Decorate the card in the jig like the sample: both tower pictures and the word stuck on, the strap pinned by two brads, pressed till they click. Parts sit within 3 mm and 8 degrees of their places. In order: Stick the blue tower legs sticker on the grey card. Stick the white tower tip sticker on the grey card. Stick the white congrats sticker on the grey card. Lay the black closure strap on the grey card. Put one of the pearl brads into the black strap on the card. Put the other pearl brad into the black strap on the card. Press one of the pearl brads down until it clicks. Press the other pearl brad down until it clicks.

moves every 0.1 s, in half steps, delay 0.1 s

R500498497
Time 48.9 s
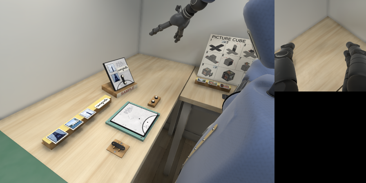C532 R548539481464570561592517535152t500408677i515590678m485590678e687472435

B499502501
B495506504
B491512508
B486519513
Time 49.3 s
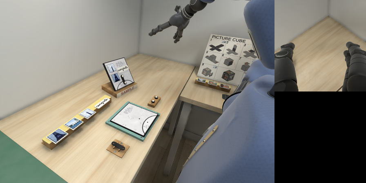C532 R546540479463571561592517536152t500408677i515590678m485590678e686472434

B481526517
B476532521
B472537525
R502496497 B469541529
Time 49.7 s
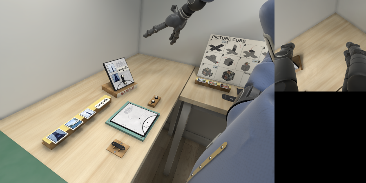C532 R536539462460570559590517541152t500408677i515590678m485590678e679472426

B465546532
B462550534
B459553536
B457556538
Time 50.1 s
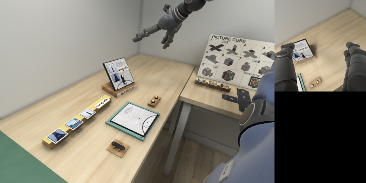C532 R521539431455570555586517549152t500408677i515590678m485590678e667472409

B456558539
B455559540
B454559540
B454559540
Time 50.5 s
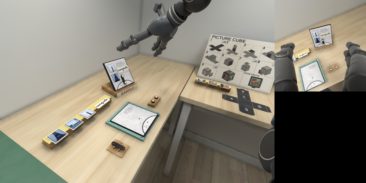C532 R506539391449570549580517558152t500408677i515590678m485590678e654472387

B455558540
B457556539
B459554537
B461551534
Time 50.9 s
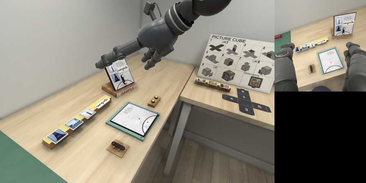C532 R496539351444570543572517567152t500408677i515590678m485590678e643472363

B464547532
B467542529
B471538526
B476533522
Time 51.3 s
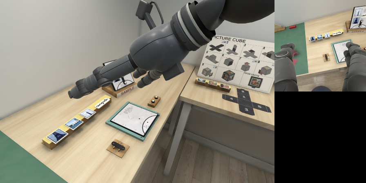C532 R491539318440570538566517573152t500408677i515590678m485590678e637472343

B480527518
B485521514
B489514510
B494508505
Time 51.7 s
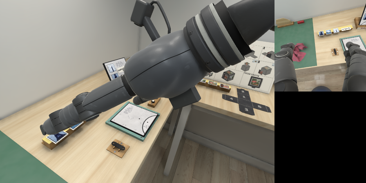C532 R490539299438570535562517576152t500408677i515590678m485590678e634472330

hold
hold
hold
hold
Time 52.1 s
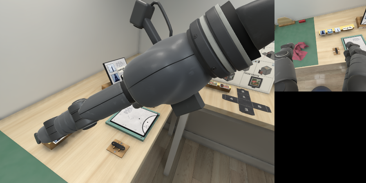C532 R490540298438570534562517577152t500408677i515590678m485590678e633473328

hold
hold
R501498498
hold
hold
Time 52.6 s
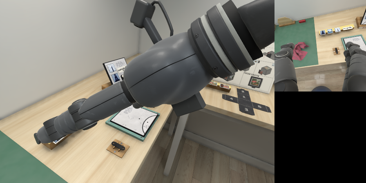C532 R490539297438570534562517577152t500408677i515590678m485590678e633472328

hold
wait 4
R506498505t500508500i500492500m500492500
R511500515501500498500t500512500i500488500m500488500
R520502534501498496500t500511500i500489500m500489500
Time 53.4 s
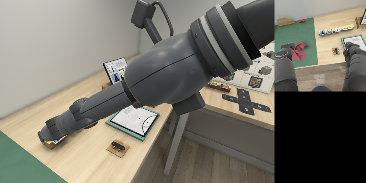C532 R491540298438570534562517577150t500413677i515585679m485585679e634473328

R527504551499496492500t500509499i500490499m500490499
R535508572499496487500t500507499i500489499m500489499e547546531
R542508585500494483500t500506500i500489500m500489500e556534515
R546506590502494480500t500506500i500488500m500488500e560518499
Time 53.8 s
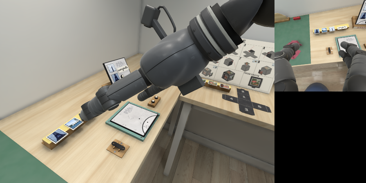C532 R497541311442575532561513578123t500425676i515570678m485570678e640481334

R548508594502492477500t500507500i500488500m500488500e555512493
R547510596500492476500t500508500i500488500m500488500e541516498
R545510594499494477500t500508500i500488500m500488500e536506491
R541508586500494483500t500509500i500488499m500488499e534490477
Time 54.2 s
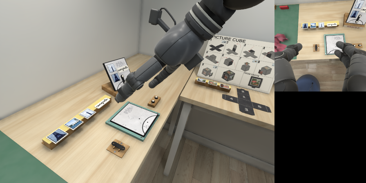C532 R507544331453584528557505582100t500433677i515556678m485556678e652484334

R537504571502496487500t500509500i500488494m500488494
R531502557503498490500t500509500i500488489m500488489
R524504545501498491500t500510500i500488484m500488484
R515502531t500510499i500496492m500496492
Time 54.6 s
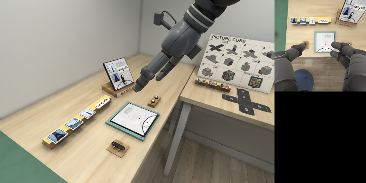C532 R515545346460588526554500584073t500444677i515540670m485540670e657484331

R510498517t500512492i500496493m500496493
R505496506t500512487
Rt500511484
Rt500507496i500498498m500498498
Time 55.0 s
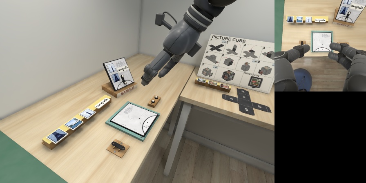C532 R516546349461588526554499584052t500460667i515534661m485534661e658484331

Rt500498502i500500499m500500499
Rt500500498
Rt500500498i500500501m500500501
R504496495t500503499i500498500m500498500
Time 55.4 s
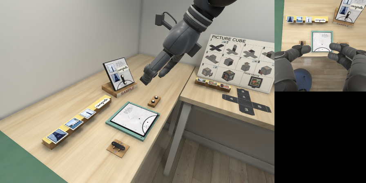C532 R516546349461588526554499584048t500463663i515534660m485534660e658484331

R503494492t500501497i500501500m500501500
R502492494t500501497i500501500m500501500
hold
hold
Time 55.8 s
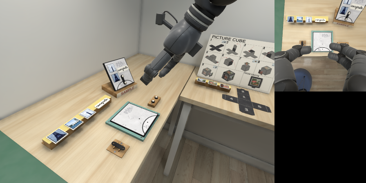C532 R517545349461588526554499584047t500464660i515534660m485534660e658484330

R490504493t500500499
R475514487
R449528478500500497500
R428540470
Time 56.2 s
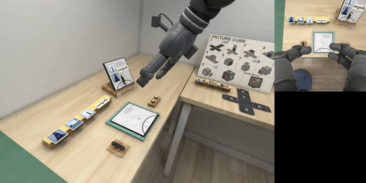C532 R513548347461588526554499584047t500464659i515534660m485534660e656483331

R414546465498498499500
R412548464498496499500
R413548467
R412548464500498500500
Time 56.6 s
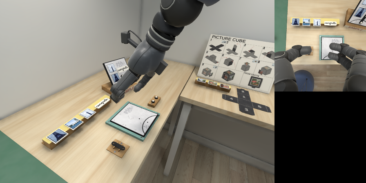C532 R494558341463590525553498585047t500464658i515534660m485534660e637478333

R411548463500498500500
R410548465500496500500
R410548465497496500500
R411548466e399508504
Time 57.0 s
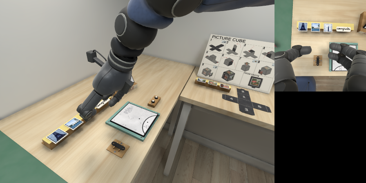C532 R475569334465590524551497586047t500464658i515534660m485534660e615473332

R417544468499498502500e403532521
R425540471500498500500e412534520
R438532477e427524509
R451522479e443524511
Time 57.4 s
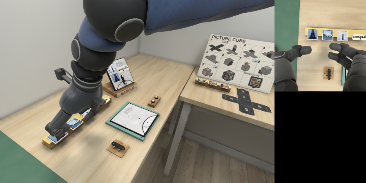C532 R458579328465591523550498586047t500464658i515534660m485534660e594476333

R470514483e462530519
R481508492e478530521
R491502496e489520515
R500498497
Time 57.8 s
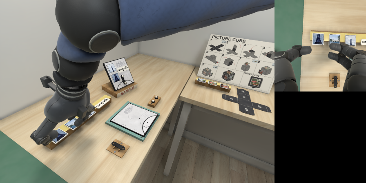C532 R451583326465591523550498587047t500464658i515534660m485534660e585480335

hold
hold
R494502501496498492500
R488508503492498487500
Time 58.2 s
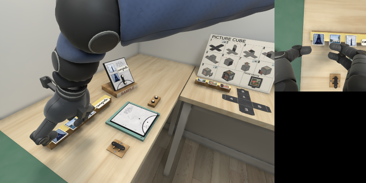C532 R451583325465591522550498587047t500464658i515534660m485534660e585481335

R482512504488500479500e444516496
R483512507485500472500e425526498
R481514506483498468500e413520484
R481514506483498468500
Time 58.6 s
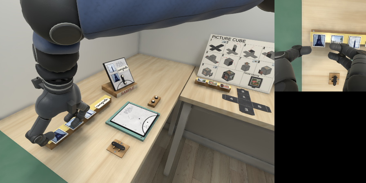C532 R447586327481597513549498587047t500464658i515534660m485534660e575483334

R479516505484498471500
R479520505486500475500
R485526504492500484500
R492526501
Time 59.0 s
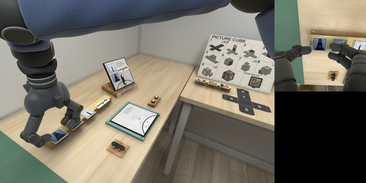C532 R443591328500600501548499588047t500464658i515534660m485534660e557484327

R500518500
R501510498
hold
hold
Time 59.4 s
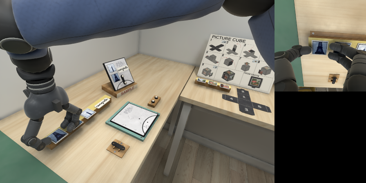C532 R443595328501600501548499588047t500464658i515534660m485534660e553486326

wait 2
R500498497t500503501i500497501m500496501
Rt500504501i500496501
Rt500504500i500496500m500495500
R502498497t500506500i500495500m500495500
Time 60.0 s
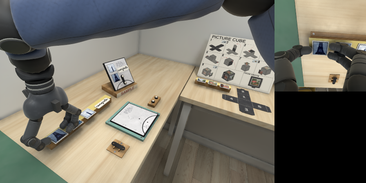C532 R442595328501600501548499588042t500467659i515532660m485531660e553486326

Ri500495500m500499500
Rt500499500i500500501
Rt500501499i500499500m500497499
Rt500502498i500498499
Rm500497499
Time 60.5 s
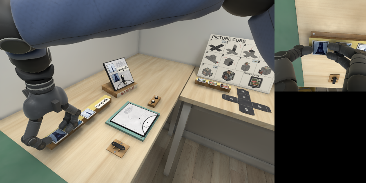C532 R442595328501600501548499588038t500468659i515529660m485529660e553486326

hold
Rt500503499
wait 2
R502496497
R502492497
R501488498
R506482499t500504498i500497499m500496499
R525474506502500504500
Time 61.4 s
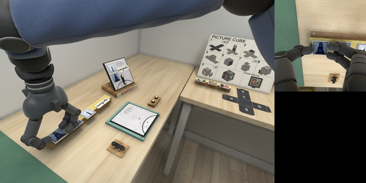C532 R442594328501600501548499588038t500468659i515529660m485529660e553485326

R548468515506500509500e564496534
R570470523514502518500t500506498i500496499m500495498e603500555
R580480523520502527500e628508565
R581486521524500532500e639520568
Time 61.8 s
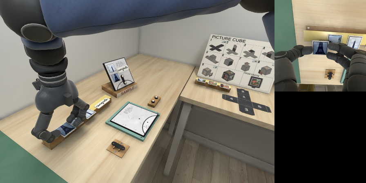C532 R451589331494600506548497588038t500469659i515529660m485529660e567483331

R579490520524500532500e634532564
R587496526518500523500e626542561
R598498531511500513500e618550555
R599502534498500496500e591524528
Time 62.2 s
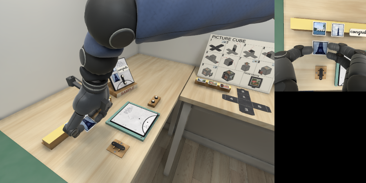C532 R468587337473594522549494587038t500469659i515529660m485529660e596489344

R593504535485500479500e555488495
R579504530479500468500e519456470
R571506529477500466500e496458468
R566510528479500470500
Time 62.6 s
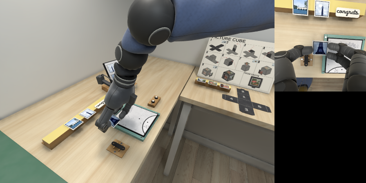C532 R487588344482597515549496587038t500469659i515529660m485529660e611489345

R562514527482500474500e488480482
R552516523488502482500e492472477
R543514516494502488500e499482484
R530512509
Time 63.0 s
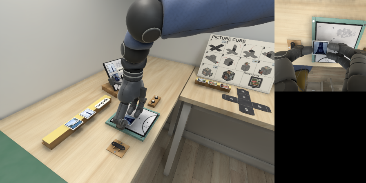C532 R501592349499600502549499587038t500469659i515529660m485529660e611483341

R518512503
R507504500
hold
hold
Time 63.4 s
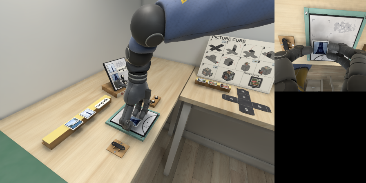C532 R505595351501600500549499587038t500469659i515529660m485529660e612483341

hold
R500500497
R498502496
R498506496502498501500
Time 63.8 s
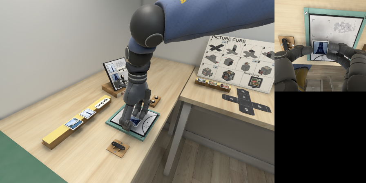C532 R505595351501600501549499587038t500469659i515529660m485529660e612483341

R501508496
R502510497
R501508498
R500504497
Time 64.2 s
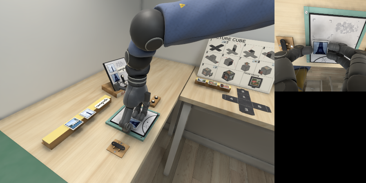C532 R504597350501600501548498588038t500469659i515529660m485529660e612484341

R500500497t500504498i500497499m500496499
Rt500501500i500499500m500499500
R501498498t500499500i500501500m500501500
Rt500498500i500503500m500503500
Rt500496500i500504500m500504500
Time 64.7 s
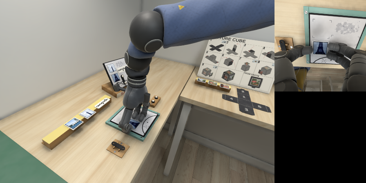C532 R504598350501600501548498588038t500468659i515529660m485529660e611484342

Rt500496500i500504500m500504500
Rt500496500m500503500
Rm500503500
Rt500499500
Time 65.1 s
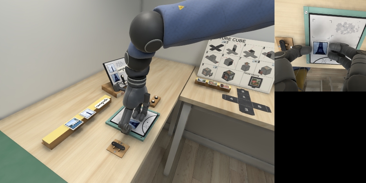C532 R504598350501600501548498588046t500464659i515533660m485533660e611484342

Ri500501500m500502501
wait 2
R501490498
R502484497
R497480490
R493482483t500501500m500499499
